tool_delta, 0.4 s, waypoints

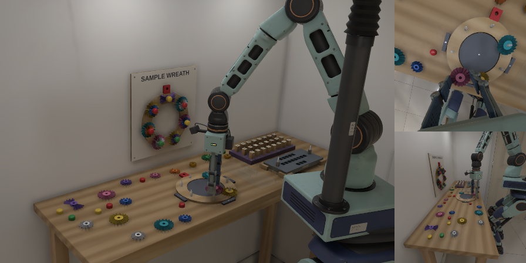R 86 644 1257, 0 100 0, 25 0 97, 53. Base. Camera 1490, 2 35 94, 100 -5 0

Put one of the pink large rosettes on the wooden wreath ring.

R501499517500500500497
